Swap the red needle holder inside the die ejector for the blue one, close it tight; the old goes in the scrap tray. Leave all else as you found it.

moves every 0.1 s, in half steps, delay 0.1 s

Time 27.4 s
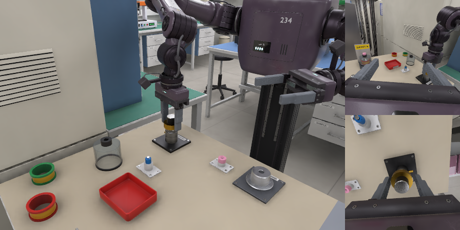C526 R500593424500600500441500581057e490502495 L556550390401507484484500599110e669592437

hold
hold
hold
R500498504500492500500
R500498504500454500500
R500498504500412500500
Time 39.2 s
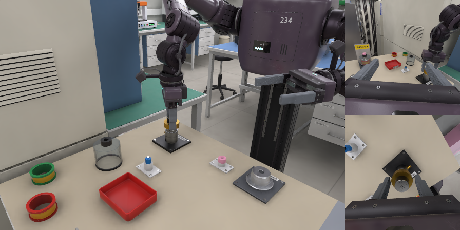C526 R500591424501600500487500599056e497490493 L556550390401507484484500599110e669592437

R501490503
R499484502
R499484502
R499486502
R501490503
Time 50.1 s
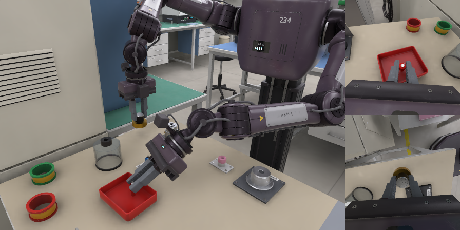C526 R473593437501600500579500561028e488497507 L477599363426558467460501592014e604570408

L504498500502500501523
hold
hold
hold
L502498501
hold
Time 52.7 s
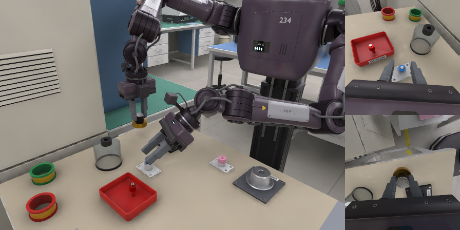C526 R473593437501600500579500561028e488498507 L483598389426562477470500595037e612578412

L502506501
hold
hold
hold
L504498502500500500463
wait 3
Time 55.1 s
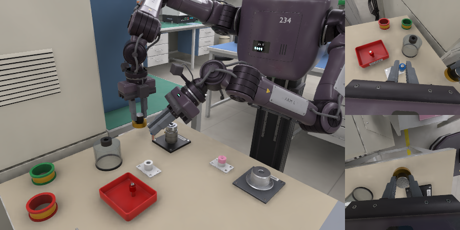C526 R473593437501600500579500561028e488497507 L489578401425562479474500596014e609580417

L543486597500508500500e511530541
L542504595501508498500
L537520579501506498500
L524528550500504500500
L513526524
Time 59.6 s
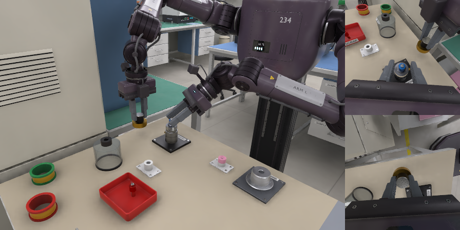C526 R473593437500600500579500561028e488498507 L498588424423562484480500598037e619568398

Le487438462
R502494501500496500500 L507492499e490444471
R504488502500484500500 L515482501e500468482
R504478500499474502500 L528468498502502501500
R507468499499468502500 L544448488502504501500
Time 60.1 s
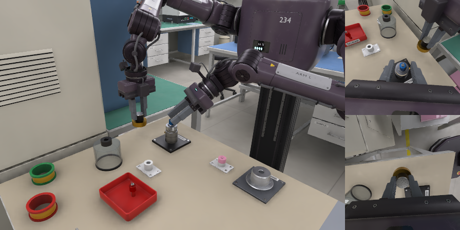C526 R473591437500600500572500569028e488496507 L501585423423562485481500598037e618557391

R513460497500466500500 L555434474499504502500
R519452494500466500500 L560432460499506502500
R523448489500466500500 L562438452499508502500
R531448486502464501500 L563444444499508502500
R539454484502464501500 L564448438501508503500
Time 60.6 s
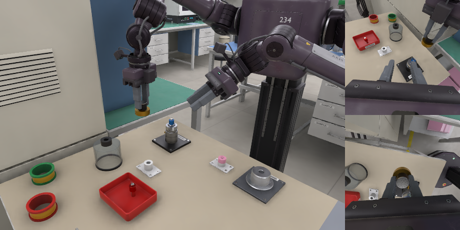C526 R479577434500600500542500591028e492489507 L519567411421560490487500599037e633550384

R546464478500462500500 L566454434500508504500
R552472477500462500500 L566460434498508504532
R554482476500464500500 L562468437499506502500
R553492475500466500500 L556478445500504500500
R552502477498468499500 L545488460500504500500
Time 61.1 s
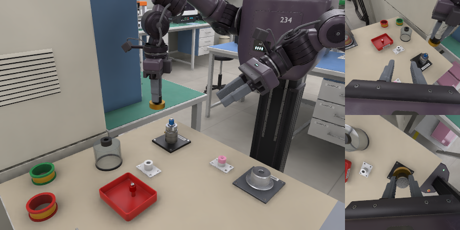C526 R492573428500600500511500599028e497484501 L534559395419559494493500600037e657544383

R546506478498468499500 L528494476
R537510485500468500500 L511498492
R527516491500474500500
R513528497
R502534501498496499500
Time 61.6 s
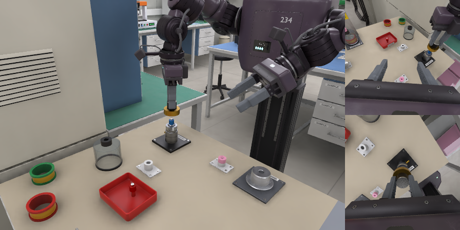C526 R501577423500600500488500599028e499484496 L538558391419559495494500600069e662543384

R501530503
R500522504 L501498503
R501514503
R499508502
hold
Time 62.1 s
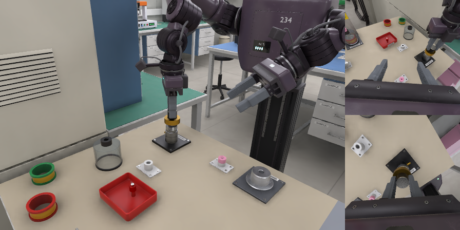C526 R500583423500600499487501599028e497487495 L538558391419559495494500600069e662543384

R501500503
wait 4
R498498504 L500498504
R497498505
L498500504
hold
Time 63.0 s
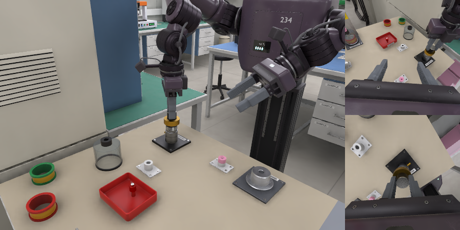C526 R500584424500600499487501599028e497487496 L537558392419559495494500600069e662543384

L501498503
hold
R502500501
R502506501
R501508503
R501508503
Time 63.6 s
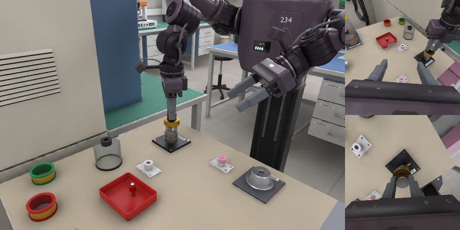C526 R500585424500600499487501599028e497488495 L537558392419559495494500600069e662543384

R503508504
R501508503
R501508503
R502508501500500500500
hold
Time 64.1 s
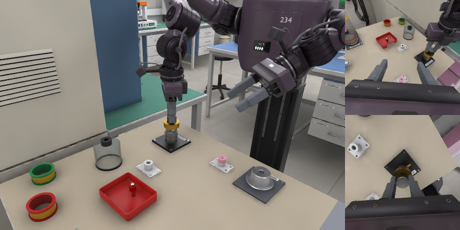C526 R500588424500600500487500599028e496489494 L537558392419559495494500600069e662543384

R502502501
hold
hold
R502500501500500500534
hold
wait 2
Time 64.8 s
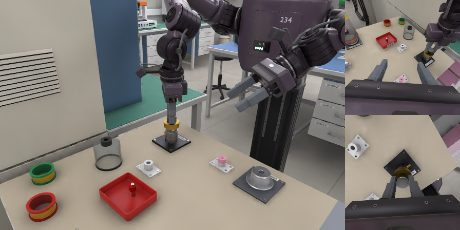C526 R500588424500600500487500599028e497489494 L537558392419559495494500600069e662543384

hold
R501500503
hold
hold
R500502504
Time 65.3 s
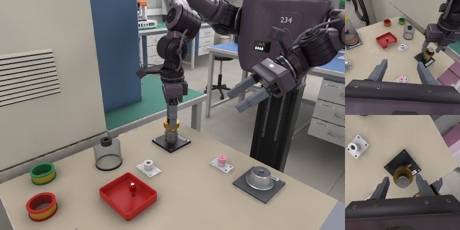C526 R500588424500600500487500599062e497489494 L537558392419559495494500600069e662543384

R497512505
R497518505
R498518504
R501512503
R501506503
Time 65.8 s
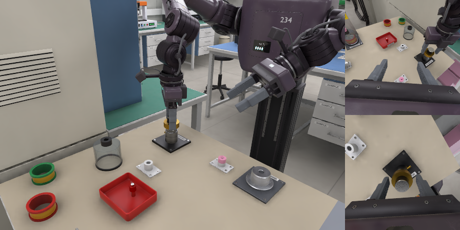C526 R500592424500600500487500599062e496491493 L537558392419559495494500600069e662543384

hold
hold
R501498503500500500473
hold
hold
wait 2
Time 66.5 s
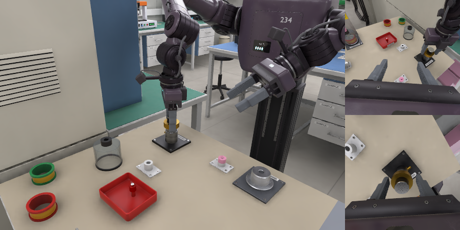C526 R500592424500600500487500599047e496492493 L537558392419559495494500600069e662543384

hold
R500498504500518500500
R500498504500560500500
R500498504500594500500e491518500
R500498504500604500500
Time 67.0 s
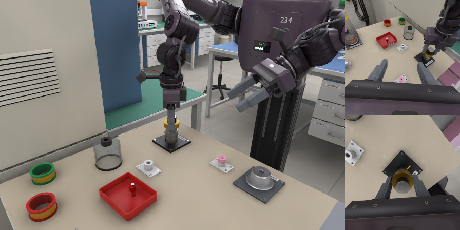C526 R500592424500600500517500599047e494494494 L537558392419559495494500600069e662543384

R500498504500606500500
R501498503500608500500
R499498502500608500500
R499500502500608500500
R499500502500608500500e499508497
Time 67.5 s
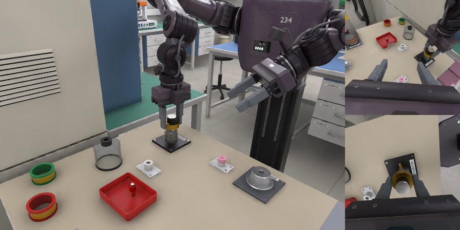C526 R500592424500600500593500537047e491501495 L537558392419559495494500600069e662543384

R499500502500606500500e503500495
R497500501500596500500
R497500501500568500500e503500495
R496500503500546500500e507490495
R496500503500538500500
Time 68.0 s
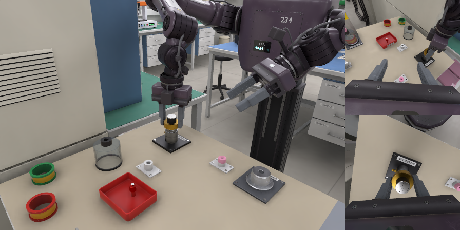C526 R500592424500600500589500454047e491500495 L537558392419559495494500600069e662543384

R496500503500536500500
R496500503500534500500
R496500503500534500500
R496500503500536500500e502500496
R496500503500536500500e504492496
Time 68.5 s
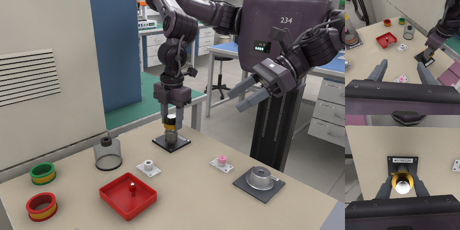C526 R501592424500600500571500429047e491501495 L537558392419559495494500600069e662543384

R496500503500536500500
R496500503500536500500e502498496
R496500503500536500500
R496500503500534500500
R496500503500534500500
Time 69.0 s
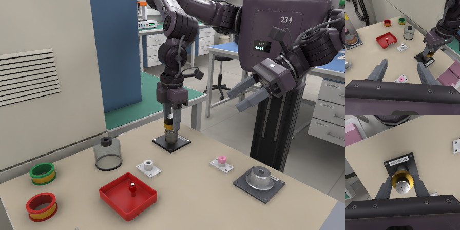C526 R501592424500600500543500410047e491501495 L537558392419559495494500600069e662543384

R496500504500536500500e504496497
R496500504500536500500e506488496
R496500504500536500500
R496500504500536500500
R496500504500546500500
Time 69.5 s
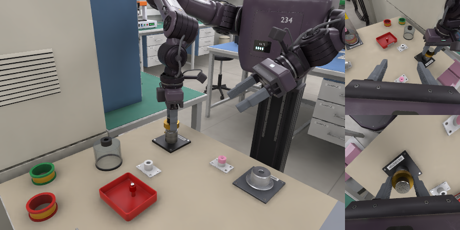C526 R501592424500600500510500401047e491501495 L537558391419559495494500600069e662543384

R496500504500574500500e502500496
R496500504500598500500e502500496
R496500504500606500500e504496496
R496500504500596500500
R495500506500568500500
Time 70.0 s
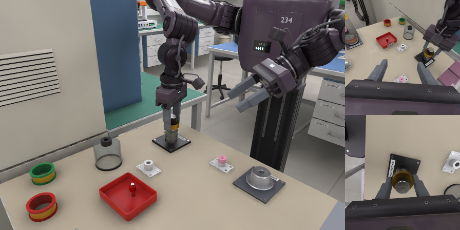C526 R501592424500600500430500428047e491501495 L537558391419559495494500600069e662543384

R495500506500546500500e499504497
R496500507500538500500e502498496
R496500507500536500500e504494496
R496500507500534500500e504494496
R496500507500546500500e502500496
